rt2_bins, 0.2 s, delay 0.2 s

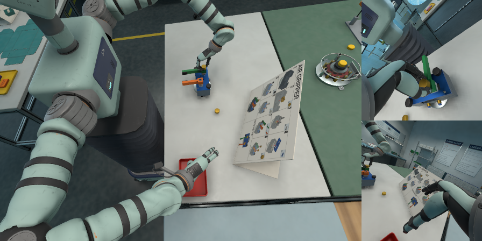R 387 -307 1086, 14 50 -85, 88 32 34, 81, tips 13 -10 103, 18 89 104, 3 90 105. L 444 199 984, -1 0 -100, 94 34 -1, 19, tips 13 -23 105, 17 -54 105, 3 -54 106. Base. Camera 381 -485 1714, -8 46 -88, 99 -4 -12

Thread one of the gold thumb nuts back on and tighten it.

0 128 128 128 128 128 128 0 128 128 128 128 128 128 128 128 128 128 128 128 128 128 128 193 129 138 130 128 122 130 128 124 130 128 128 128
